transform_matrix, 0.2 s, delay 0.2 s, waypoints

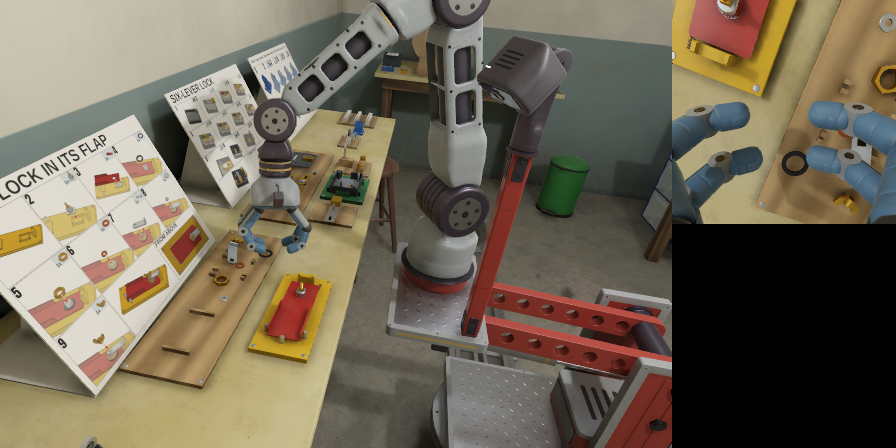R 660 231 51, -6 21 -98, 92 39 3, 39, tips 18 -30 132, 18 24 130, -18 24 130, -18 -24 130. Base. Camera 439 942 539, 12 -86 -49, -98 -19 8
matrix: -0.387 0.920 -0.063 0.660 0.896 0.391 0.211 0.231 0.219 0.026 -0.975 0.051; gripper: 0.039; thumb: 0.018 -0.030 0.132; index: 0.018 0.024 0.130; middle: -0.018 0.024 0.130; ring: -0.018 -0.024 0.130
base: 0.000 0.000 0.000

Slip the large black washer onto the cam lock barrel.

matrix: -0.460 0.881 -0.113 0.674 0.851 0.474 0.228 0.214 0.255 0.008 -0.967 0.047; gripper: 0.038; thumb: 0.018 -0.027 0.130; index: 0.018 0.026 0.130; middle: -0.018 0.026 0.130; ring: -0.018 -0.026 0.130
base: 0.000 -0.001 0.000
